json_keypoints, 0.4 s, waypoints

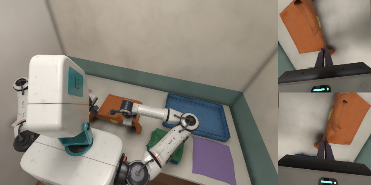R 389 -114 112, 32 0 -95, 93 16 32, 4. L 390 142 111, 32 0 -95, -93 16 -32, 5. Base. Camera -122 -249 887, 71 13 -69, 25 -97 7
{"right": {"points": [350.0, -113.4, 225.6, 377.5, -115.8, 108.1, 400.2, -112.0, 115.9]}, "left": {"points": [350.7, 142.0, 224.8, 377.9, 144.0, 107.3, 401.3, 139.8, 115.3]}, "base": [0.0, 0.0, 0.000]}

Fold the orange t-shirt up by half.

{"right": {"points": [325.5, -113.3, 192.9, 341.3, -116.3, 73.3, 366.4, -111.6, 79.4]}, "left": {"points": [326.2, 142.6, 192.5, 341.5, 145.1, 72.7, 367.2, 139.9, 79.0]}}
